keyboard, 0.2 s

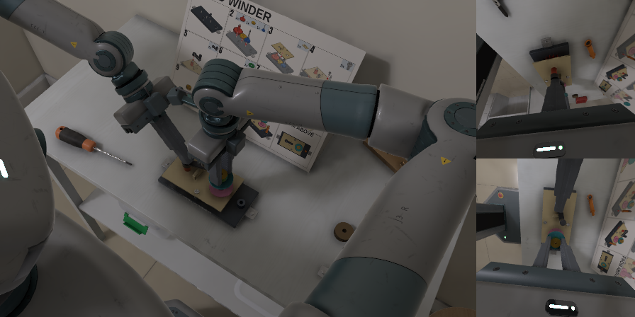R -15 747 433, 0 100 0, 58 0 81, 25. L -90 766 482, 51 76 -40, 61 0 79, 0. Base. Camera 850, 2 85 53, 100 -3 0

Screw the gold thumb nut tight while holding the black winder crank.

R> e16 x24
